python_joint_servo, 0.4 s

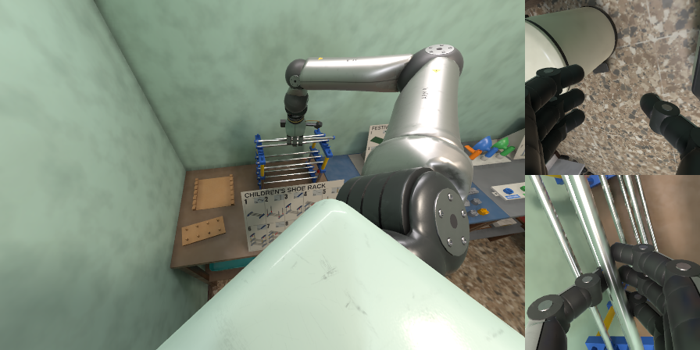R joints 127 75 -136 105 -80 -13 -13, 462 -555 1106, 11 -31 -95, -63 72 -31, 2, tips 0 -8 144, 23 7 145, 0 12 147, -23 3 145. L joints -7 12 -123 26 -12 -21 -108, -193 315 524, -32 25 -91, 50 -77 -39, 50, tips 0 34 145, 23 -33 147, 0 -33 147, -23 -33 147. Torso joints 895. Base. Head -41 52. Camera 108 -52 1615, 47 -41 -78, -66 -75 0
right.servo_j([2.215, 1.305, -2.373, 1.835, -1.403, -0.224, -0.222])
right.gripper.move(0.002)
right.move_thumb(0.000, -0.008, 0.144)
right.move_index(0.023, 0.007, 0.145)
right.move_middle(0.000, 0.012, 0.147)
right.move_ring(-0.023, 0.003, 0.145)
left.servo_j([-0.128, 0.211, -2.145, 0.452, -0.215, -0.374, -1.884])
left.gripper.move(0.050)
left.move_thumb(0.000, 0.034, 0.145)
left.move_index(0.023, -0.033, 0.147)
left.move_middle(0.000, -0.033, 0.147)
left.move_ring(-0.023, -0.033, 0.147)
torso.move(0.895)
base.move(0.000, 0.000, 0.000)
head.move(-0.722, 0.901)

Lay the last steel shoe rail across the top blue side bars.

right.servo_j([2.124, 1.256, -2.392, 1.860, -1.348, -0.311, -0.115])
right.gripper.move(0.001)
right.move_thumb(0.000, -0.007, 0.144)
right.move_index(0.023, 0.006, 0.145)
right.move_ring(-0.023, 0.004, 0.145)
left.move_thumb(0.000, 0.035, 0.145)
head.move(-0.721, 0.900)
